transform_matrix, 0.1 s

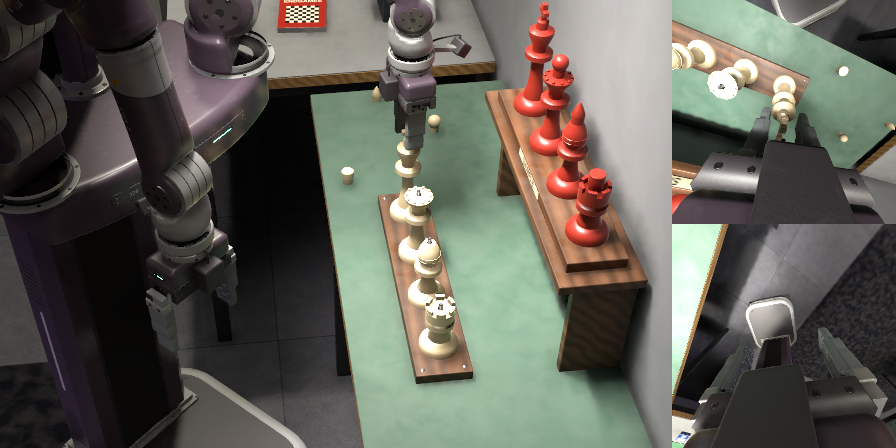R 315 -151 202, 0 0 -100, 0 -100 0, 94. L 281 348 186, 0 0 -100, -83 55 0, 37. Base. Camera 1049 -726 1163, -49 57 -66, 77 64 -2
right matrix: 1.000 0.000 -0.002 0.315 0.000 -1.000 -0.001 -0.151 -0.002 0.001 -1.000 0.202; gripper: 0.094
left matrix: -0.552 -0.834 0.002 0.281 -0.834 0.552 -0.002 0.348 0.001 -0.003 -1.000 0.186; gripper: 0.037
base: 0.000 0.000 0.000

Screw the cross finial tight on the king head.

right matrix: 1.000 0.000 -0.002 0.315 0.000 -1.000 -0.001 -0.152 -0.002 0.001 -1.000 0.202
left matrix: -0.217 -0.976 0.002 0.281 -0.976 0.217 -0.002 0.347 0.001 -0.002 -1.000 0.186
